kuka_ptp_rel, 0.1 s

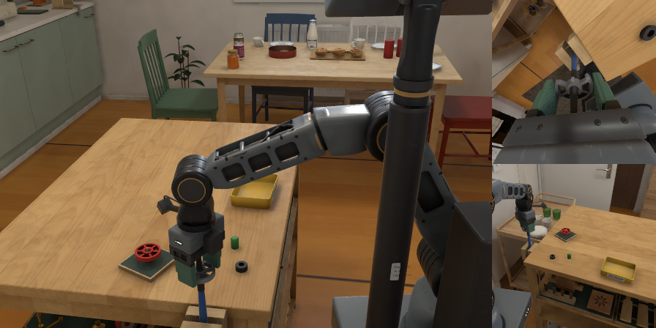R joints -87 21 91 0 67 -145, 86 473 981, 1 1 -100, 78 -62 0, 59. Torso joints 410. Base. Camera -687 399 1579, 90 -2 -44, -4 -100 -2

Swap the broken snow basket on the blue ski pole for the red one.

PTP_REL {A1 0.03, A2 -0.01, A3 -0.03, A4 0.02, A5 0.05, A6 -0.04}
GRIP(47.8)
